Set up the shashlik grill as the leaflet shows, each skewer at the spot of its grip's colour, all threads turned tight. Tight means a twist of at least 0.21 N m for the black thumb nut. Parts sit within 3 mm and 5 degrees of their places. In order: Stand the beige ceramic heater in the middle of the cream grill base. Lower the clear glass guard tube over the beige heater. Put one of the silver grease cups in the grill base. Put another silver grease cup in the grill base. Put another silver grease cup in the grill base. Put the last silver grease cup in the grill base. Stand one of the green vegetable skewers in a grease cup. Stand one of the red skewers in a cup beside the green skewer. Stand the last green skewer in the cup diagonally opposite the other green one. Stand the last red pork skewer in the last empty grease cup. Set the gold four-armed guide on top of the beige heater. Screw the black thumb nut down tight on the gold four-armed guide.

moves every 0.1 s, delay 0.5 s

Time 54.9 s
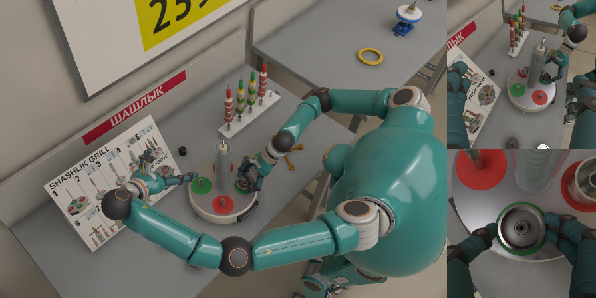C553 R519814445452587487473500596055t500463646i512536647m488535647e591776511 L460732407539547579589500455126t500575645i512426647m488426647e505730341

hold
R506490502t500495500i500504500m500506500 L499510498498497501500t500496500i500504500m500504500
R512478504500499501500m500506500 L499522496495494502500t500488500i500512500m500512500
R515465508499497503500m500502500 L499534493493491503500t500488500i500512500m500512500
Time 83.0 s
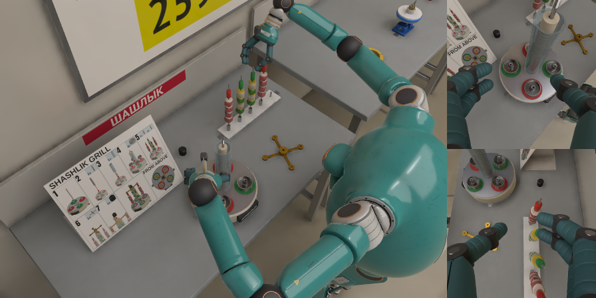C553 R523753534459580455427500568039t500472645i512528647m488528647e610739539 L484752414504569572600500494073t500545646i512456647m488456647e522725311

L491473477507510497500
L494482484505507498500
L497491492503504499500
hold
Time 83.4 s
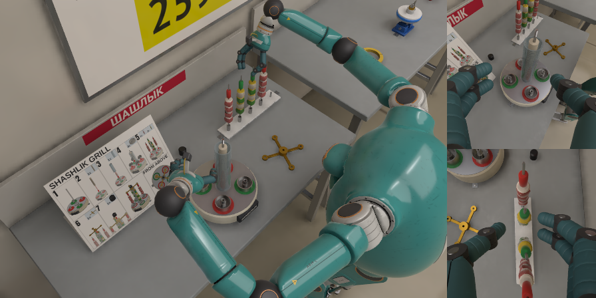C553 R521765540465586464428500570040t500471646i512528647m488528647e607740538 L478732404524556579596500472073t500545646i512456647m488456647e518727316

hold
R497509497t500504500i500495500m500495500
R493518494500501500500t500503499i500498499m500498499
R491524492t500507498i500494499m500494499
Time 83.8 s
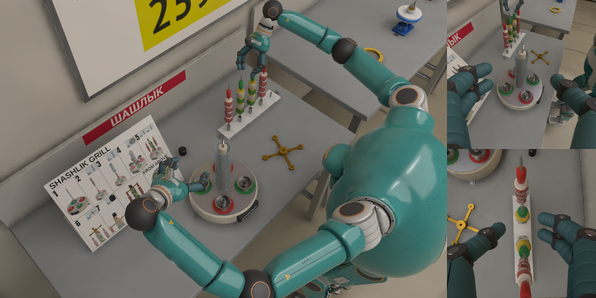C553 R521765540465587464428500570040t500471646i512528647m488528647e607740538 L475721395536547581591500459073t500545646i512456647m488456647e514727321

R490523491t500501500i500499500m500499500
R491520492t500505499i500496499m500496499
R493515494t500499501i500499500m500499500
R497508496t500503500i500497500m500497500
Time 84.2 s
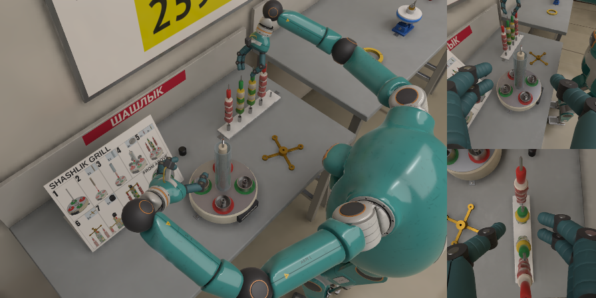C553 R520767540465587464429500570036t500473646i512526647m488526647e607742538 L475721395537546581591500458073t500545646i512456647m488456647e514727321

Rt500498501i500502501m500501501
Ri500501501m500501501
R500500501
hold
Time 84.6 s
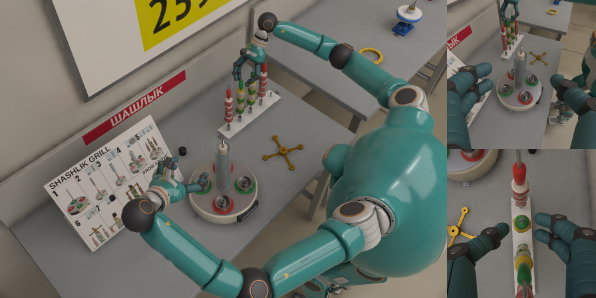C553 R516777536465587464429500570028t500478644i512523646m488523646e605746536 L475721395537547581591500458073t500545646i512456647m488456647e514727321

Rt500504500i500496500m500495500
Rt500505500i500495500
Rt500505500i500494500m500494500
Rt500505500i500495500m500494500
Rt500505500i500494500m500494500
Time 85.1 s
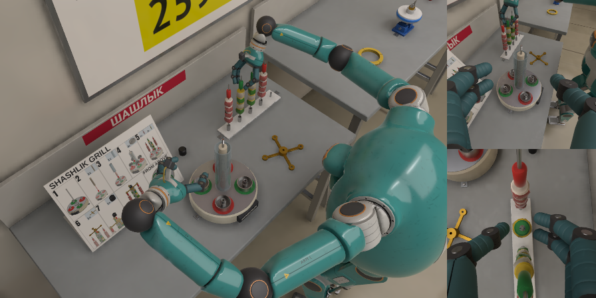C553 R516778536465587464429500570030t500476645i512523647m488523647e605747536 L475721395537547581591500458073t500545646i512456647m488456647e514727321

Rt500505500i500494500m500494500
Rt500505500i500494500m500494500
Rt500500501i500494500m500499500
Rt500503499i500498499m500497499
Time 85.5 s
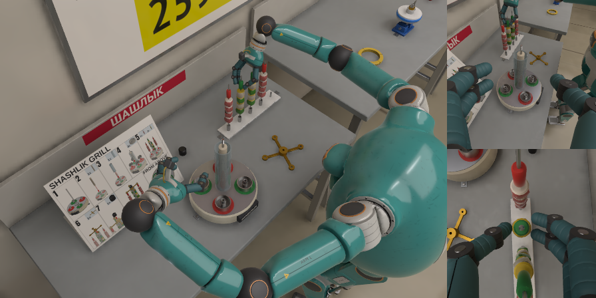C553 R516778536465587464429500570020t500481645i512518647m488518647e605747536 L475721395537547581591500458073t500545646i512456647m488456647e514727321

R500501500t500507497i500496498m500494498
Rt500512494i500493496m500492496
Ri500492496m500491496
Rt500512495i500491496m500491496
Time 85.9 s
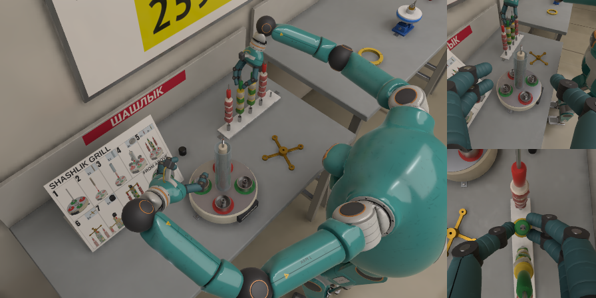C553 R516778536465587464429500570011t500485646i512513647m488513648e605747536 L475721395537547581591500458073t500545646i512456647m488456647e514727321

Rt500511496i500492497
hold
hold
R500488500
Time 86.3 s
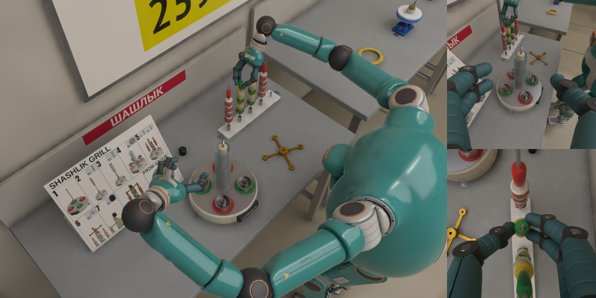C553 R516778536465587465429500570009t500486645i512512646m488512647e605747536 L475721395537547580591500458073t500545646i512456647m488456647e514727321

R501477499
R502468497
R504467492
R507468480500499500500
R510473467501499500500
R508478456
R503481451e495501497
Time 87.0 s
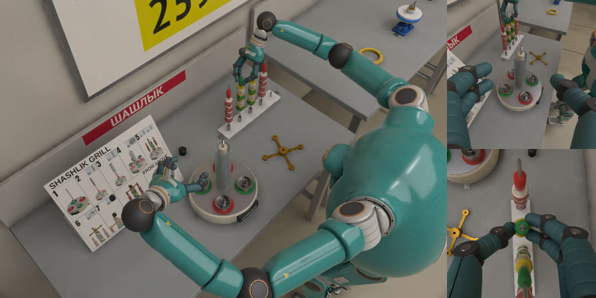C553 R516770535465587465429500570009t500486645i512512646m488512646e605743537 L475721395537547581591500458073t500545646i512456647m488456647e514727321

R495484450500500500500
R489486451
R484488451501501500500
R481490451
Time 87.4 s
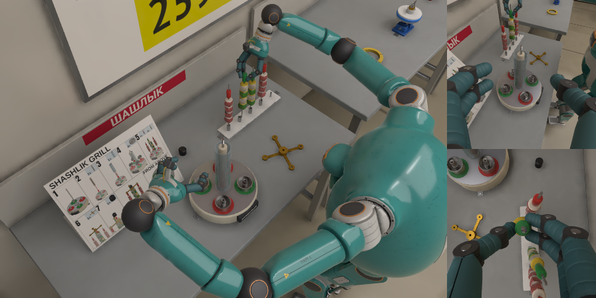C553 R519758522465587465428499570008t500486645i512512647m488511646e607739538 L475721395537547580591500458073t500545646i512456647m488456647e514727321

R477492454500502500500
R474493454500504500500
R472494456501505500500
R470495456501505500500
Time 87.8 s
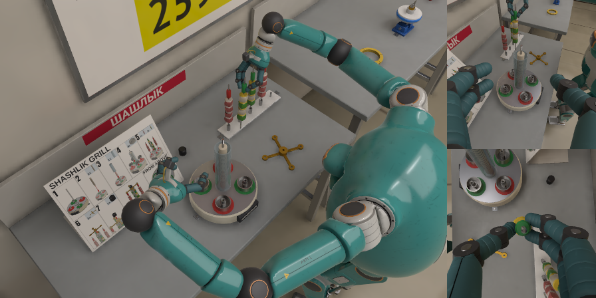C553 R515752501465587467429498570008t500486645i512512647m488511646e599738534 L475721395537547580591500458073t500545646i512456647m488456647e514727321

R468496457501505500500i500491497m500493498
R468498459501506500500
R468500459501507500500
R468502459501507501500
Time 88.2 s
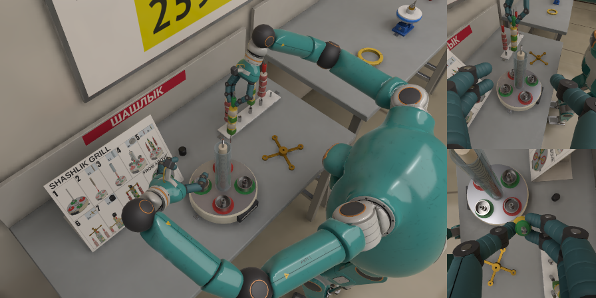C553 R505749481464588469432498574008t500486645i512512647m488511646e586734523 L475721395537547580591500458073t500545646i512456647m488456647e514727321

R470504459501508501500e478493456
R475506462501508500500e482495457
R483507470501506500500
R491506479501504501500
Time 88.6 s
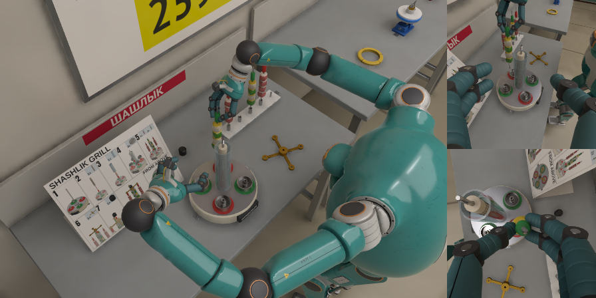C553 R491749463462589474439498579008t500486645i512512647m488511646e574728508 L475721395537547580591500458073t500545646i512456647m488456647e514727321

R497504490
hold
hold
hold
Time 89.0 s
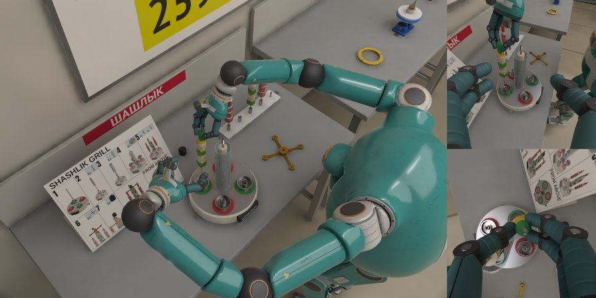C553 R480751447460589479448496585008t500486645i512512647m488511646e566725490 L475721395537547580591500458073t500545646i512456647m488456647e514727321

R500501500501500498500
R499503499503500496500
R499503499503500495500
R500503499503500496500
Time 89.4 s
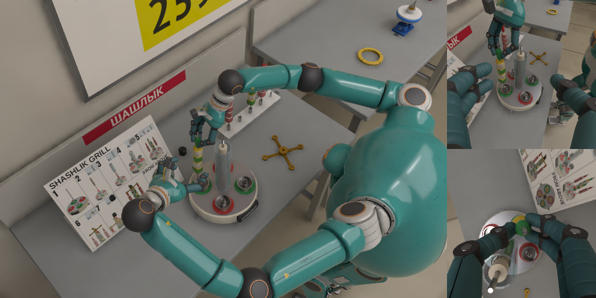C553 R479752445459589480449495586008t500486645i512512647m488511646e565725488 L475721395537547580591500458073t500545646i512456647m488456647e514727321

hold
hold
hold
R500500501
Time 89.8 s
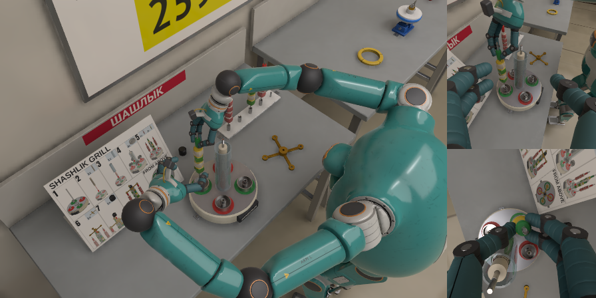C553 R478753445464592483449496586008t500487645i512512647m488511646e564723484 L475721395537547581591500458073t500545646i512456647m488456647e514727321

R499502501
R498504500
R498505500i500490496m500494498
R499505500
